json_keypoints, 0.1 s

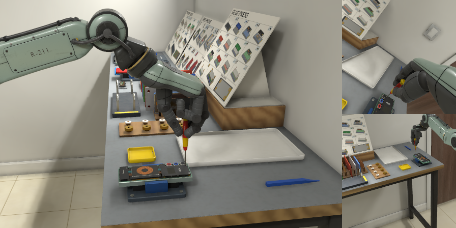R 631 -210 133, 11 -1 -99, 91 -41 11, 1, tips 22 45 148, 32 67 151, 8 63 149, -13 51 70. Base. Camera 245 -787 425, 49 80 -35, 85 -52 0
{"arm": {"points": [616.9, -208.0, 251.9, 621.1, -205.4, 131.6, 640.1, -214.0, 133.9], "thumb": [21.8, 44.7, 148.2], "index": [31.5, 66.7, 150.5], "middle": [8.3, 62.9, 149.1], "ring": [-13.5, 50.9, 69.6]}, "base": [0.0, 0.0, 0.000]}

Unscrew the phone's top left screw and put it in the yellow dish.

{"arm": {"points": [616.0, -214.6, 251.8, 620.4, -210.3, 131.5, 639.9, -214.2, 133.8], "thumb": [22.3, 50.3, 146.5], "index": [29.7, 60.2, 148.4], "middle": [8.5, 63.1, 149.2], "ring": [-13.5, 50.9, 69.5]}, "base": [0.0, 0.1, 0.000]}
